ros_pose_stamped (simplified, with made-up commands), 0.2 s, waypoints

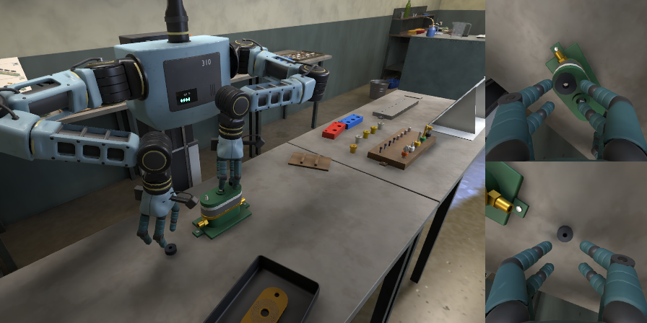R 315 -282 66, -9 -6 -99, 57 -82 0, 37, tips 19 -27 131, 19 27 131, -19 27 131, -19 -27 131. L 314 -65 117, -6 -8 -99, 82 -57 0, 35, tips 18 25 131, 19 -26 131, -19 -25 131, -19 25 131. Base. Camera 834 -503 554, -63 60 -49, 70 72 -2
right_pose: {position: {x: 0.3153, y: -0.2817, z: 0.0659}, orientation: {x: 0.954, y: 0.296, z: -0.052, w: 0.016}}
right_gripper: {position: 0.0372}
right_thumb: {thumb_x: 0.0185, thumb_y: -0.0269, thumb_z: 0.1313}
right_index: {index_x: 0.0186, index_y: 0.0265, index_z: 0.1312}
right_middle: {middle_x: -0.0186, middle_y: 0.0268, middle_z: 0.1314}
right_ring: {ring_x: -0.0186, ring_y: -0.0266, ring_z: 0.1312}
left_pose: {position: {x: 0.3143, y: -0.0654, z: 0.1167}, orientation: {x: 0.886, y: 0.461, z: -0.046, w: 0.022}}
left_gripper: {position: 0.0351}
left_thumb: {thumb_x: 0.0183, thumb_y: 0.0254, thumb_z: 0.1310}
left_index: {index_x: 0.0186, index_y: -0.0259, index_z: 0.1314}
left_middle: {middle_x: -0.0186, middle_y: -0.0253, middle_z: 0.1309}
left_ring: {ring_x: -0.0186, ring_y: 0.0252, ring_z: 0.1307}
base: {forward: 0.0000, left: 0.0000, turn_left: 0.000}

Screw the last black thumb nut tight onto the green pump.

right_pose: {position: {x: 0.3151, y: -0.2817, z: 0.0660}, orientation: {x: 0.954, y: 0.296, z: -0.052, w: 0.016}}
right_thumb: {thumb_x: 0.0185, thumb_y: -0.0271, thumb_z: 0.1313}
right_index: {index_x: 0.0186, index_y: 0.0269, index_z: 0.1313}
right_middle: {middle_x: -0.0186, middle_y: 0.0272, middle_z: 0.1314}
right_ring: {ring_x: -0.0186, ring_y: -0.0269, ring_z: 0.1313}
left_pose: {position: {x: 0.3244, y: -0.0677, z: 0.1162}, orientation: {x: 0.700, y: 0.712, z: -0.034, w: 0.038}}
left_gripper: {position: 0.0349}
left_thumb: {thumb_x: 0.0182, thumb_y: 0.0253, thumb_z: 0.1309}
left_index: {index_x: 0.0186, index_y: -0.0258, index_z: 0.1313}
left_middle: {middle_x: -0.0186, middle_y: -0.0250, middle_z: 0.1310}
left_ring: {ring_x: -0.0186, ring_y: 0.0255, ring_z: 0.1308}
base: {forward: 0.0001, left: 0.0000, turn_left: 0.000}
